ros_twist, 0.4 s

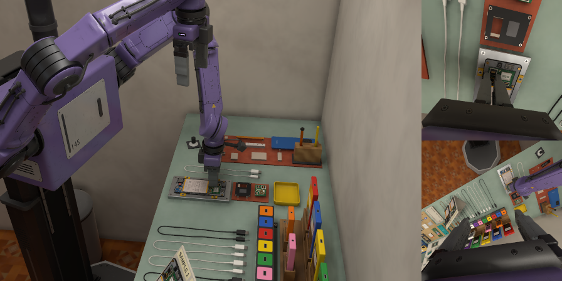R 420 60 493, 0 0 -100, 0 100 0, 94. L 406 225 31, 1 0 -100, 28 -96 0, 10. Base. Camera 837 -819 955, -32 76 -56, 92 39 0

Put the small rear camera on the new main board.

right_twist: {linear: {x: 0.000, y: 0.000, z: 0.000}, angular: {x: 0.00, y: 0.00, z: 0.00}}
right_gripper: {position: 0.094}
left_twist: {linear: {x: 0.000, y: 0.000, z: 0.003}, angular: {x: 0.00, y: 0.00, z: 0.00}}
left_gripper: {position: 0.006}
cmd_vel: {linear: {x: 0.000, y: 0.000}, angular: {z: 0.000}}
